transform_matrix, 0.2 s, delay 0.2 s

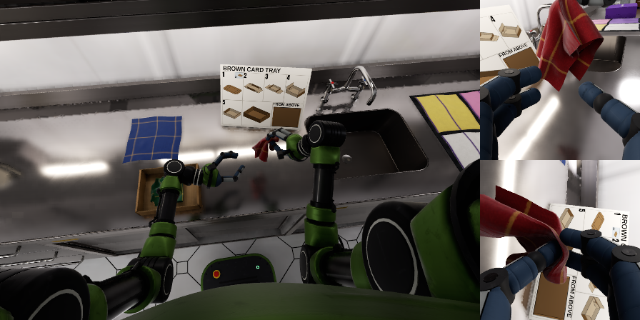R 522 -190 271, 70 49 -52, 54 12 84, 0, tips 0 -7 143, 12 9 146, -12 8 145. L 490 -59 194, 41 -91 -9, -90 -38 -20, 35, tips 0 26 145, 12 -25 147, -12 -25 147. Base. Camera 98 -10 928, 48 -7 -88, -15 -99 0
right matrix: -0.471 0.536 0.701 0.522 0.863 0.115 0.491 -0.190 0.182 0.836 -0.517 0.271; gripper: 0.000; thumb: 0.000 -0.007 0.143; index: 0.012 0.009 0.146; middle: -0.012 0.008 0.145
left matrix: -0.150 -0.902 0.405 0.490 -0.158 -0.383 -0.910 -0.059 0.976 -0.201 -0.085 0.194; gripper: 0.035; thumb: 0.000 0.026 0.145; index: 0.012 -0.025 0.147; middle: -0.012 -0.025 0.147
base: 0.000 0.000 0.000

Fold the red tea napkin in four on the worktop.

right matrix: -0.471 0.536 0.701 0.523 0.863 0.116 0.491 -0.190 0.182 0.836 -0.517 0.271; thumb: 0.000 -0.001 0.141; index: 0.012 0.002 0.143; middle: -0.012 0.003 0.143
left matrix: -0.380 -0.781 0.495 0.473 -0.277 -0.415 -0.867 -0.067 0.882 -0.467 -0.059 0.200; thumb: 0.000 0.027 0.145; index: 0.012 -0.025 0.146; middle: -0.012 -0.025 0.146
